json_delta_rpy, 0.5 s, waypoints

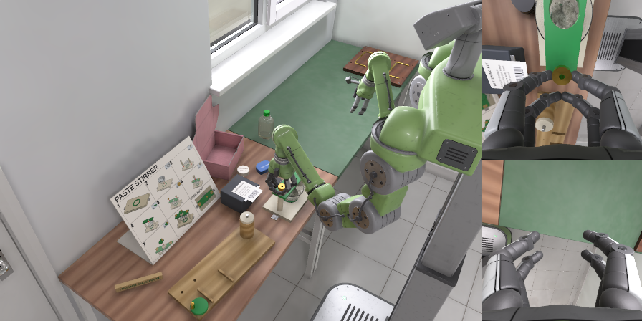R 386 -501 269, 24 -24 -94, 27 -91 30, 66, tips 19 -41 147, 18 41 147, -18 41 147, -18 -41 146. L 463 18 145, 0 0 -100, -100 -2 0, 24, tips 19 20 146, 18 -20 146, -18 -6 141, -18 6 141. Base. Camera -28 1017 1275, 41 -62 -67, -83 -56 0

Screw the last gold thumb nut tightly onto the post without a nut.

{"right": {"position": {"x": 0.2, "y": -0.1, "z": -0.1}, "rotation": {"roll": -0.1, "pitch": 0.0, "yaw": 0.0}, "grip": 0.52, "thumb": {"thumb_x": 0.0, "thumb_y": -0.1, "thumb_z": 0.0}, "index": {"index_x": 0.0, "index_y": 0.2, "index_z": 0.0}, "middle": {"middle_x": 0.0, "middle_y": 0.4, "middle_z": 0.0}, "ring": {"ring_x": 0.0, "ring_y": -0.3, "ring_z": 0.0}}, "left": {"position": {"x": -1.6, "y": 0.6, "z": -2.8}, "rotation": {"roll": -0.1, "pitch": 0.0, "yaw": 6.4}, "grip": 0.08, "thumb": {"thumb_x": 0.0, "thumb_y": -12.9, "thumb_z": -5.0}, "index": {"index_x": 0.0, "index_y": 19.3, "index_z": -7.1}, "middle": {"middle_x": 0.0, "middle_y": 3.8, "middle_z": -1.5}, "ring": {"ring_x": 0.0, "ring_y": -4.2, "ring_z": -2.4}}}
